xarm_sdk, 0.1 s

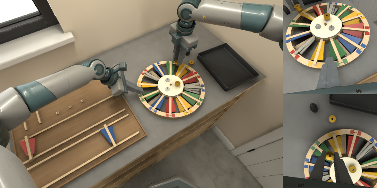R 717 -171 956, -1 0 -100, -98 -20 1, 23. L 639 40 904, -4 -62 -79, -100 6 0, 0. Base. Camera 248 128 1549, 49 -12 -86, -28 -96 -3
right.set_servo_cartesian([716.8, -171.3, 956.0, 179.6, 0.3, -78.3])
right.set_gripper_position(153)
left.set_servo_cartesian([639.2, 40.4, 903.8, 180.0, -38.2, -93.3])
left.set_gripper_position(0)
base.move(0.0, 0.0, 0.0)

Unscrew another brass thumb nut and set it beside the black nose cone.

right.set_servo_cartesian([761.8, -207.7, 954.9, 180.0, 0.0, -110.3])
right.set_gripper_position(0)
left.set_servo_cartesian([638.9, 40.7, 899.5, 179.9, -37.9, -93.3])
base.move(0.0, 0.1, 0.0)
